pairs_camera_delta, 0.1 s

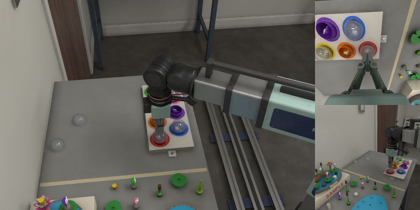R 6 73 1040, 0 69 72, 11 72 -69, 0. Base. Camera 861, 0 -70 -72

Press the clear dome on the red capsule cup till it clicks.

position x=-2 y=-6 z=-6 rotation rx=-0.1 ry=+0.2 rz=-0.2
